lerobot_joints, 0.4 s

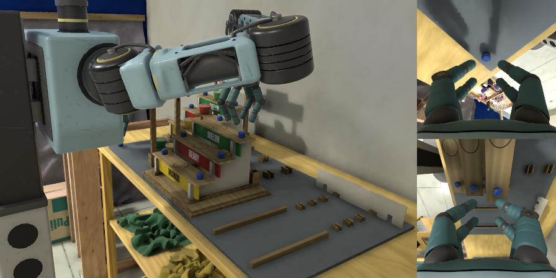R joints 109 48 -93 116 -74 94 -111, 402 -150 240, 0 0 -100, 100 -1 0, 29, tips 19 -23 131, 19 23 131, -19 23 131, -19 -23 131. L joints 104 110 -120 133 -107 85 -110, 274 414 54, -6 6 -100, -71 -71 0, 36, tips 18 26 131, 19 -26 131, -19 -26 131, -19 26 131. Torso joints 675. Base. Camera -164 -862 477, 53 79 -31, 84 -55 3
{"right_j1.pos": 109.5, "right_j2.pos": 48.3, "right_j3.pos": -93.4, "right_j4.pos": 116.2, "right_j5.pos": -73.6, "right_j6.pos": 94.2, "right_j7.pos": -111.2, "right_grip.pos": 26, "right_thumb_x.pos": 18.7, "right_thumb_y.pos": -23.0, "right_thumb_z.pos": 131.0, "right_index_x.pos": 18.6, "right_index_y.pos": 22.7, "right_index_z.pos": 131.4, "right_middle_x.pos": -18.6, "right_middle_y.pos": 22.9, "right_middle_z.pos": 131.0, "right_ring_x.pos": -18.6, "right_ring_y.pos": -22.8, "right_ring_z.pos": 131.0, "left_j1.pos": 103.9, "left_j2.pos": 110.2, "left_j3.pos": -120.5, "left_j4.pos": 132.5, "left_j5.pos": -106.9, "left_j6.pos": 85.2, "left_j7.pos": -110.1, "left_grip.pos": 32, "left_thumb_x.pos": 18.5, "left_thumb_y.pos": 26.4, "left_thumb_z.pos": 130.8, "left_index_x.pos": 18.6, "left_index_y.pos": -25.7, "left_index_z.pos": 131.2, "left_middle_x.pos": -18.6, "left_middle_y.pos": -26.1, "left_middle_z.pos": 131.4, "left_ring_x.pos": -18.6, "left_ring_y.pos": 26.0, "left_ring_z.pos": 131.3, "t1.pos": 674.8, "forward.pos": 0.0, "left.pos": 0.0, "turn_left.pos": 0.0}

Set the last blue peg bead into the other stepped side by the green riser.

{"right_j1.pos": 109.5, "right_j2.pos": 48.3, "right_j3.pos": -93.4, "right_j4.pos": 116.2, "right_j5.pos": -73.6, "right_j6.pos": 94.2, "right_j7.pos": -111.1, "right_grip.pos": 27, "right_thumb_x.pos": 18.7, "right_thumb_y.pos": -23.2, "right_thumb_z.pos": 131.5, "right_index_x.pos": 18.6, "right_index_y.pos": 22.9, "right_index_z.pos": 131.4, "right_middle_x.pos": -18.6, "right_middle_y.pos": 23.5, "right_middle_z.pos": 131.1, "right_ring_x.pos": -18.6, "right_ring_y.pos": -22.2, "right_ring_z.pos": 130.6, "left_j1.pos": 102.8, "left_j2.pos": 110.1, "left_j3.pos": -120.9, "left_j4.pos": 132.1, "left_j5.pos": -108.0, "left_j6.pos": 83.7, "left_j7.pos": -110.3, "left_grip.pos": 32, "left_thumb_x.pos": 18.5, "left_thumb_y.pos": 26.5, "left_thumb_z.pos": 130.8, "left_index_x.pos": 18.6, "left_index_y.pos": -25.8, "left_index_z.pos": 131.2, "left_middle_x.pos": -18.6, "left_middle_y.pos": -26.2, "left_middle_z.pos": 131.4, "left_ring_x.pos": -18.6, "left_ring_y.pos": 26.1, "left_ring_z.pos": 131.2, "t1.pos": 674.8, "forward.pos": 0.1, "left.pos": 0.0, "turn_left.pos": 0.0}
